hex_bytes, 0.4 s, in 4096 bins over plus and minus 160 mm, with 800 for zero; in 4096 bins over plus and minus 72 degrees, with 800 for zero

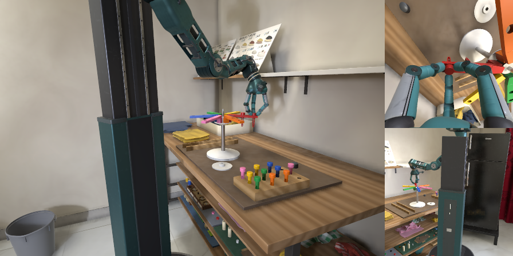R 295 167 1060, -6 100 0, -81 -5 58, 21, tips 0 -18 150, 17 10 150, -16 9 151. Base. Camera 401, -1 21 98, 100 3 0

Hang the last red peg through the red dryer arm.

800800800800800800CF68007E680D8108068037DF80680E800800800
